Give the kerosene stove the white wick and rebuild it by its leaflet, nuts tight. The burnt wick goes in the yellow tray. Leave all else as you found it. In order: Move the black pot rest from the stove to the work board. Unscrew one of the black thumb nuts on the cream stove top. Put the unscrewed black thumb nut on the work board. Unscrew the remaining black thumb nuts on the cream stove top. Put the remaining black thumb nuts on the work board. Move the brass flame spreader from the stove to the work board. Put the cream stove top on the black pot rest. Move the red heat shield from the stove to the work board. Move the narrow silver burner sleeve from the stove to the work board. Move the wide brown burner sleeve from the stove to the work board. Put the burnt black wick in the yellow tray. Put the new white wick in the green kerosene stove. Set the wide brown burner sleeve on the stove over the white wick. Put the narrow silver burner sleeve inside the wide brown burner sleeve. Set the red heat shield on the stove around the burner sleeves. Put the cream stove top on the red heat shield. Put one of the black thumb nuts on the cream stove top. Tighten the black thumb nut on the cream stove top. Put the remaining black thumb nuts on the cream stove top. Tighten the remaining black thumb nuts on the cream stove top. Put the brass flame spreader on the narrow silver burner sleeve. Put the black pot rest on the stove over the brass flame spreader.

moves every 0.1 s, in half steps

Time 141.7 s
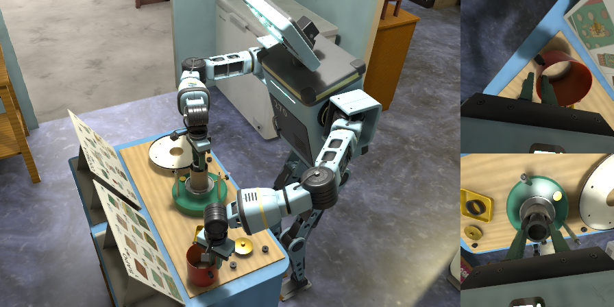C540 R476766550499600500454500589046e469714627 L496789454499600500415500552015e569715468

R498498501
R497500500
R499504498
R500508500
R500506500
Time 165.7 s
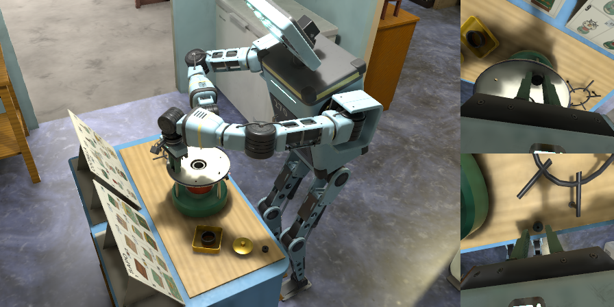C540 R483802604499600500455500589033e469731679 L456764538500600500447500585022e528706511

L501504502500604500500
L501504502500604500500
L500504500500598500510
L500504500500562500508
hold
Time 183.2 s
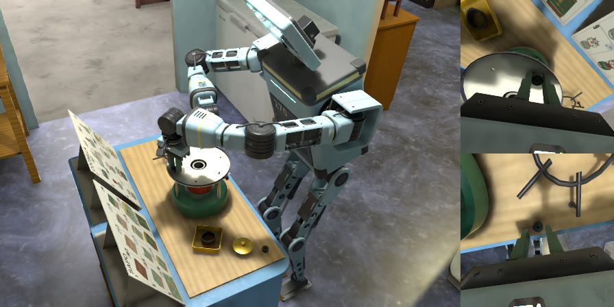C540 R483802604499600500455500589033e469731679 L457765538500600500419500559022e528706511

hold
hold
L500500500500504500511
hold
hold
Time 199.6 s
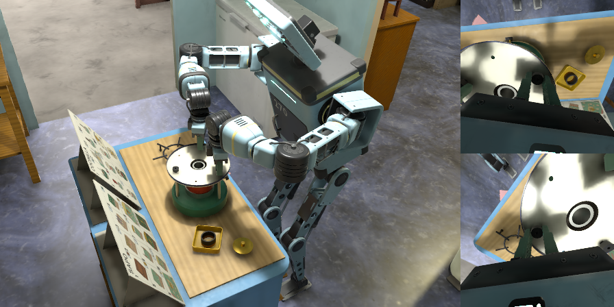C540 R477764572499600500483500402022e464709649 L496765537501600500508500400023e549704482

R500502500500602500500 L500500500500604500500
R500502500500606500500 L500502500500606500500
R500502500502606499500e500494500 L500502500500606500500
R500502500502606499500 L500502500500606500500
R500502500502606499500 L500500500500606500500e502500499
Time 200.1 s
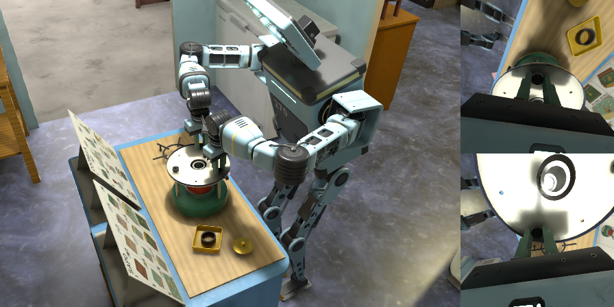C540 R477764573499600500408499460022e464708649 L496765537501600500421500439023e549706482

R499502498502608499500 L500500500500608500500
R499502498502608499500 L499500498500608500500
R499502498500606500500e500494500 L499500498500606500500
R499502498500606500500 L499500498500606500500
R499502498499608498500 L499500498500606500500
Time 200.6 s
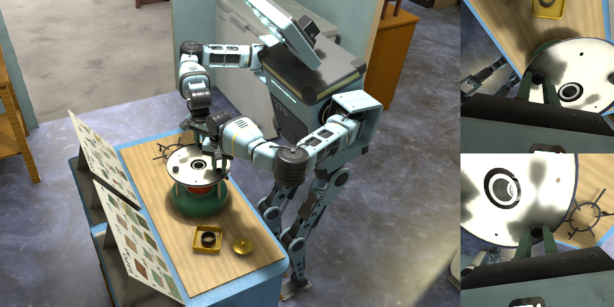C540 R477764573499600500418499557022e465707649 L497765537501600500406501535023e549707482

R499502498499608498500e500496500 L499500498500606500500
R497502500499606498500 L499500498500608500500
R497502500499606498500 L499500498500608500500e500498500
R497502500499608498500 L499500498500606500500
R497502500499608498500 L497500500500606500500
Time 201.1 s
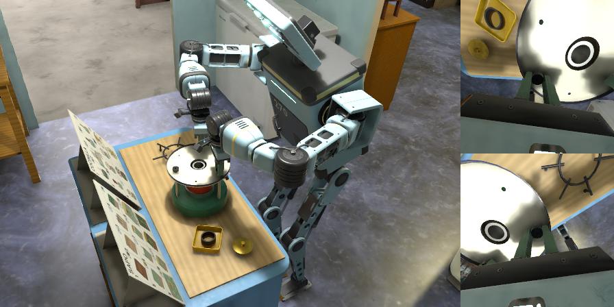C540 R477764572499600500505500600022e465706649 L497765537500600500480500598023e549708482

R497502500499606498500e501492502 L497500500500606500500
R497502500500606500500 L497500500500606500500
R497502500500600500510 L497500500500600500510
R498502501500562500509 L497500500500562500508
R498500501500522500500 L498502501500522500500
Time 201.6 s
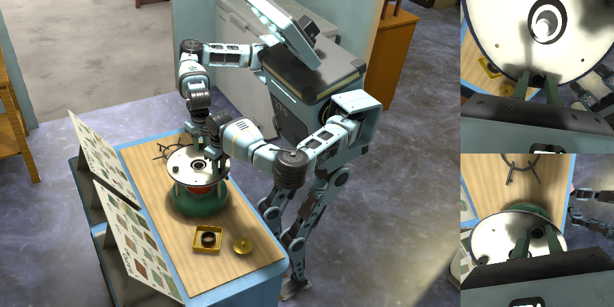C540 R477765572499600500578500563032e465705649 L496765537500600500560500580032e549709482

L501502502
hold
hold
hold
R500500500500454500500 L500500500500454500500
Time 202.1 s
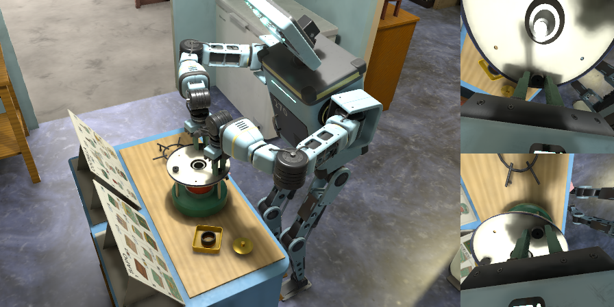C540 R477764573499600500577500563031e465705649 L496765537500600500559500581031e549709482

R500500500500410500500e500502500 L500500500500410500500e500492500
R500500500500394500500 L500500500502396499500
R500500500500394500500 L500500500502394499500
R500502500500394500500e498502501 L500500500500392500500
R500500500499394498500 L500500500500394500500e500492500
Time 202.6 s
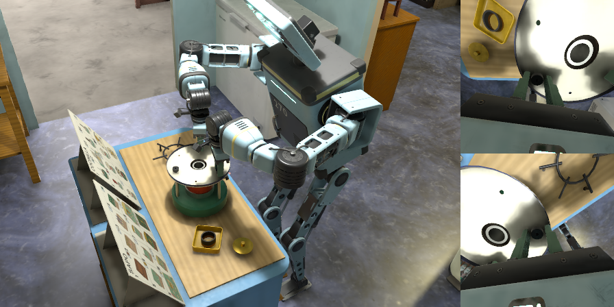C540 R477765573499600500489500599031e465706649 L496765537500600500465500594031e549708482

R502498499499394498500 L500500500500394500500
R500498500498394501500 L500498500500394500500
R500502500500392500500 L500502500500394500500
R500502500500392500500e500500497 L500500500500392500500
R500500500500394500500 L500500500500392500500e500490503
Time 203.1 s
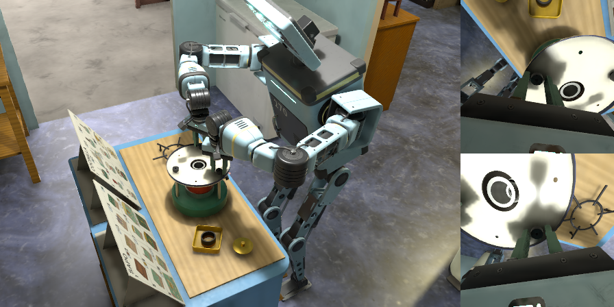C540 R477765572500600500410500543031e464707649 L496765537500600500402500520031e549707482

R500498500500394500500 L500500500500394500500
R500500500500394500500 L500500500500394500500
R500504500500394500500 L500502500500394500500
R500500500498394501500e499500498 L500500500500394500500e500492500
R500500500498394501500 L500500500500394500500
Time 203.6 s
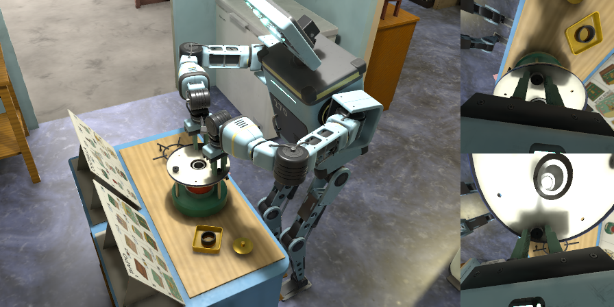C540 R477765573500600500415499447031e464708649 L496765537500600500431500428031e549705482

R500500500500392500500 L500500500500394500500
R500498500500392500500 L500498500500394500500
R500500500500394500500e500498500 L500500500500394500500e501490502
R500500500498402501500 L500500500500400500500
R500500500498438501500 L500500500500438500500
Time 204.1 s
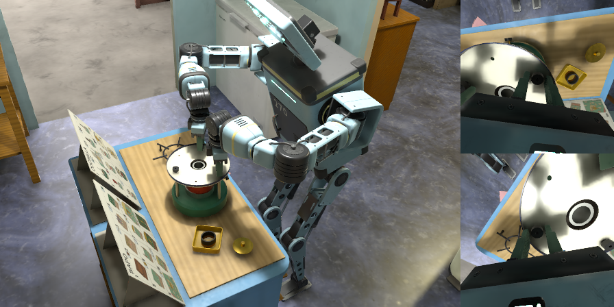C540 R477764572499600500493499400031e464709649 L496765537500600500518500402031e549704482

R500502500500478500500 L500500500500478500500
L500500500
R500500500500500500469 L500500500500500500469
hold
R500500500
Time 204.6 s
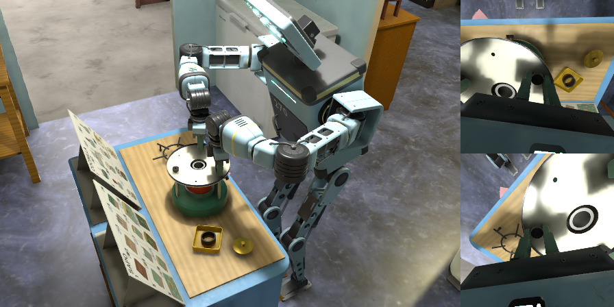C540 R477765572499600500498500400023e464709649 L496765537500600500522500403022e549704482

hold
R500500500500508500500 L500500500500508500500
R500500500500546500500 L500500500500546500500
R500500500500586500500e500494500 L500500500500586500500
R500500500500602500500 L500500500500602500500
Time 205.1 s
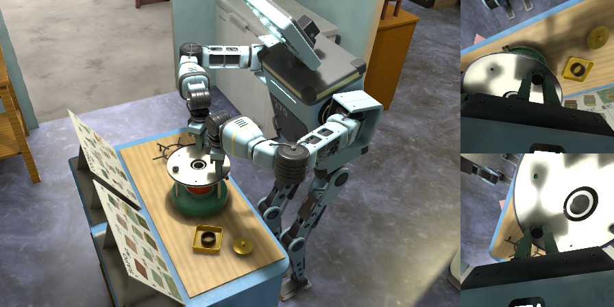C540 R477765573499600500456499410023e464709649 L496765537500600500479500402022e549705482

R500500500502606499500 L500500500500606500500
R500500500502606499500e502496499 L500500500500606500500e500500500
R500500500502606499500 L500500500500606500500
R500500500502608499500 L500500500500606500500
R499500498502608499500e499494498 L500500500500606500500
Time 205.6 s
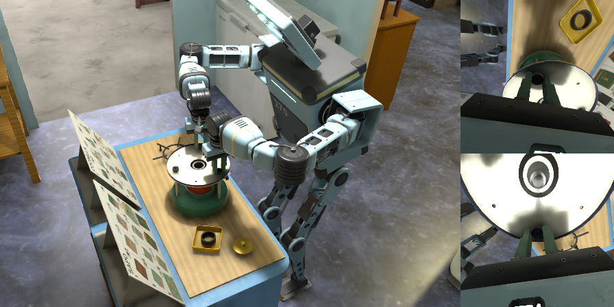C540 R477765573499600500402499480023e465708649 L496765537500600500410500456022e549706482

R499500498502606499500 L499500498500608500500
R499500498499606498500 L499500498500608500500
R499500498499608498500 L499500498500606500500e501498502
R499500498499608498500 L499500498500606500500
R499500498499606498500 L499500498500606500500
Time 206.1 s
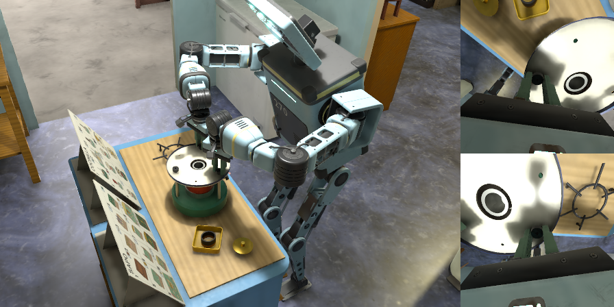C540 R477765573499600500439499579023e465707649 L497765537500600500421500561022e549707482

R497500500499606498500e500494500 L499500498500606500500
R497500500499606498500 L499500498500606500500
R497500500499608498500 L499500498500608500500
R497500500499608498500e500494503 L499500498500608500500
R497500500500606500500 L497500500500606500500
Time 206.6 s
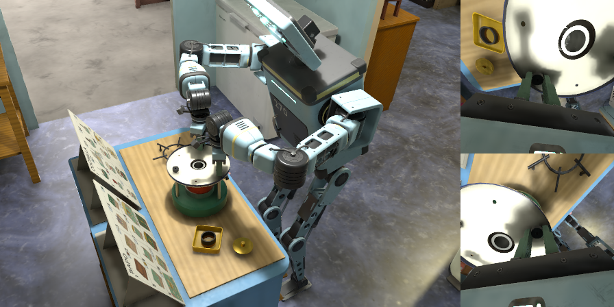C540 R477765572499600500534500594023e465706649 L497765537500600500510500599022e549709482

R497500500500606500500 L497500500500606500500e500498500
R498500501500600500510 L497500500500598500510
R498500501500562500508 L498500501500562500509
R498500501500522500500
hold
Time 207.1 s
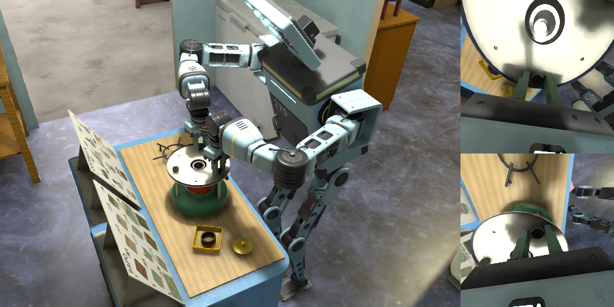C540 R477765573499600500580500560031e465705649 L496765537500600500563500578031e549709482

R500500500500492500500 L500500500500492500500
R500500500500454500500 L500500500500454500500
R500500500500414500500e500500500 L500500500500414500500
R500500500500394500500 L500500500500396500500
R502498499500390500500 L500500500500392500500e500492500
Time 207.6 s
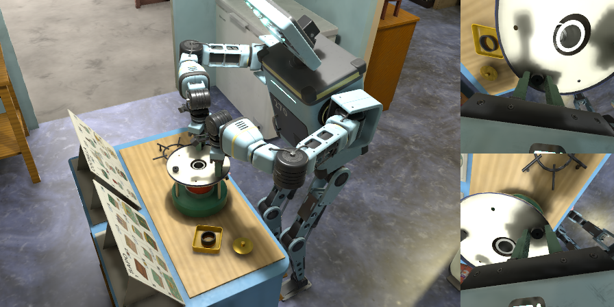C540 R477765573499600500528500596031e465706649 L496765537500600500503500600031e549709482

R502500499500390500500 L500500500500390500500
R500500500500392500500e500500500 L500500500500390500500
R498500501500392500500 L500500500500392500500
R500500500500392500500 L500500500500392500500
R500502500500390500500e500504500 L500500500500390500500e502492499
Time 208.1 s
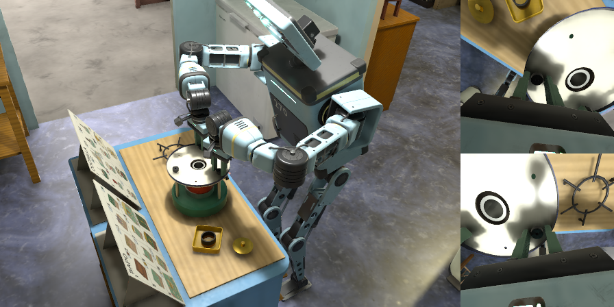C540 R477765572499600500440499580031e465707649 L496765537501600500422501563031e549708482

R500500500500390500500 L500498500500390500500
R500498500500392500500 L500498500500392500500
R500500500500392500500e500502500 L500502500500392500500
R500500500500392500500 L500502500500392500500
R500500500500390500500 L500500500500392500500e502490499
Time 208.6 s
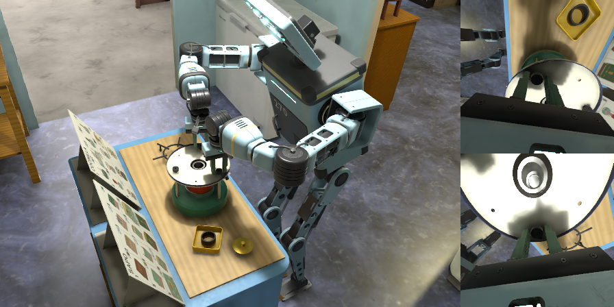C540 R477765573499600500402499479031e464708649 L496765537501600500410501456031e549707482

R500500500500390500500e500502500 L500500500500390500500
R500500500500392500500 L500498500500390500500
R500500500500392500500 L500500500500392500500
R500502500500390500500e500502500 L502502499500392500500
R499500498500390500500 L500500500498390501500
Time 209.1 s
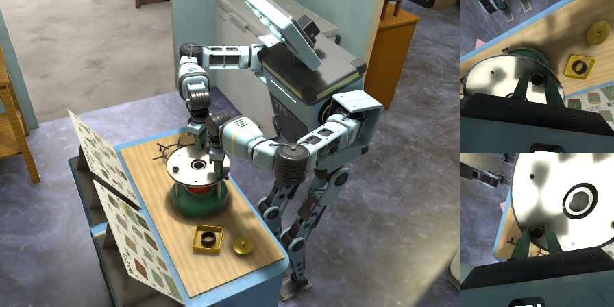C540 R477765572499600500468500405031e464709649 L496765537500600500492500400031e549705482

R500500500500392500500 L500498500500390500500
R501502502500392500500e498500501 L500500500500392500500e498490501
R500498500498398501500 L500500500500400500500
R500498500500436500500 L500500500500438500500
L500500500500478500500
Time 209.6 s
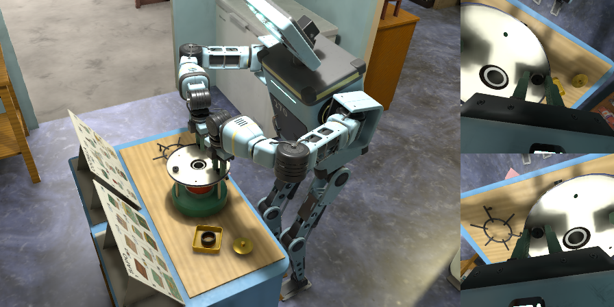C540 R477765573499600500545501411031e464709649 L496765537500600500566500425031e549703482

hold
R500500500500500500469 L500500500500500500469
hold
hold
hold
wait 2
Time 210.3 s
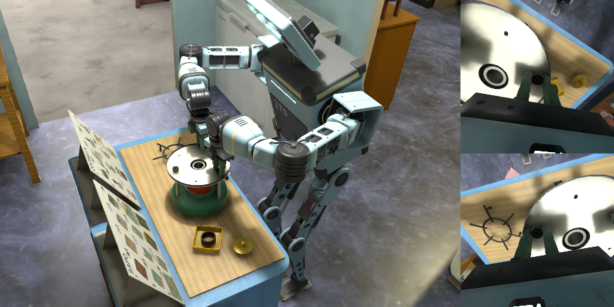C540 R477765572499600500546500411022e464710649 L496765537500600500566500425023e549703482

R500500500500546500500 L500500500500544500500
R500500500500590500500e501496502 L500500500500590500500
R500500500500606500500 L500500500500606500500
R500500500500606500500 L500500500500606500500
R500500500500606500500e498496501 L500500500500606500500
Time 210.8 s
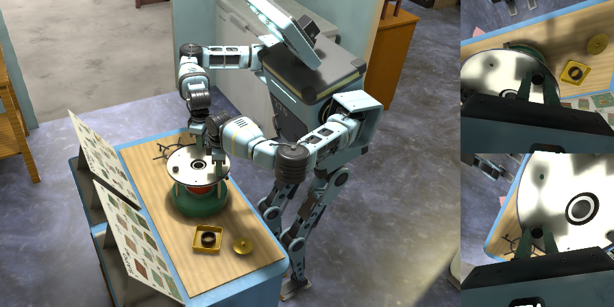C540 R477765572499600500474500403022e465709649 L496765537500600500499500400023e549704482

R500500500500606500500 L500500500500606500500
R500500500500606500500 L500500500500606500500e500500500
R500500500500608500500 L500500500500608500500
R500500500500608500500e500494500 L500500500500608500500
R500500500500606500500 L500500500500606500500
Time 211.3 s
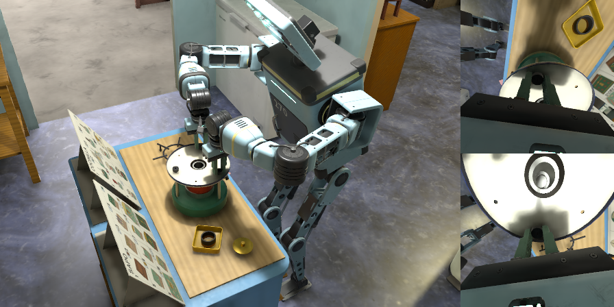C540 R477765573499600500402499481022e464708649 L496765537500600500410500457023e549706482

R499500498500606500500 L500500500500606500500
R499500498500606500500e502494499 L500500500500606500500
R499500498500606500500 L499500498500606500500
R499500498500608500500 L499500498500608500500
R499500498500608500500e500496500 L499500498500608500500
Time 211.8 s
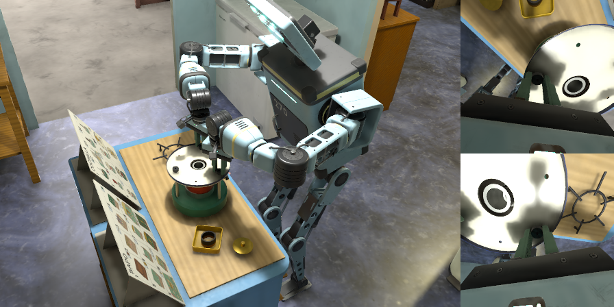C540 R477765572499600500431499573022e465708649 L496765537501600500416500554023e549708482

R497500500500606500500 L499500498500606500500
R497500500500606500500 L499500498500606500500e500498500
R497500500500608500500 L499500498500608500500
R497500500500608500500e500492500 L499500498500608500500
R498500501500602500500 L499500498500600500500
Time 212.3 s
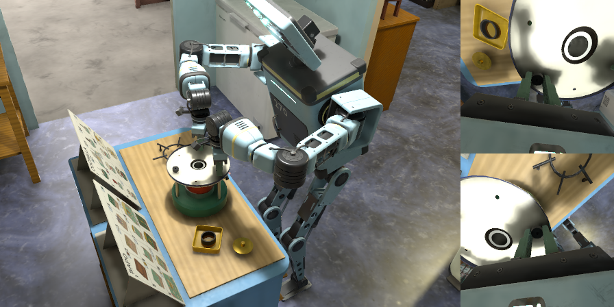C540 R477765572499600500523500597022e465706649 L496765537500600500498500600023e549708482

R498500501500564500500 L500500500500564500500
R498500501500526500500 L500500500500526500500
hold
hold
L502500499500548500500
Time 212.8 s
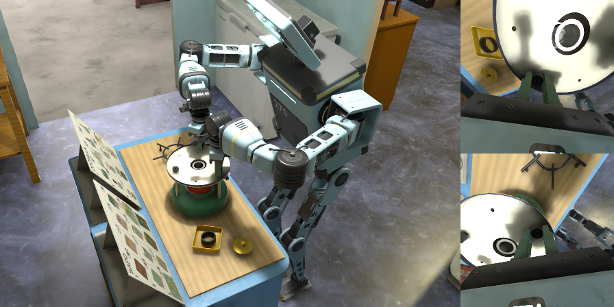C540 R477765572499600500540501592023e465706649 L496765537500600500521500598022e549709482

L502500499500586500500
L502500499500564500500
L500500500500526500500
hold
L500500500
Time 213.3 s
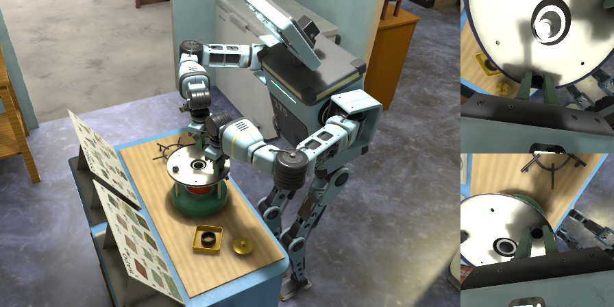C540 R477765572499600500541501591023e465706649 L496765537500600500554499584023e549710482

R500500500500502500510 L500500500500504500510
hold
hold
R500500500
hold
R500494500 L500494500
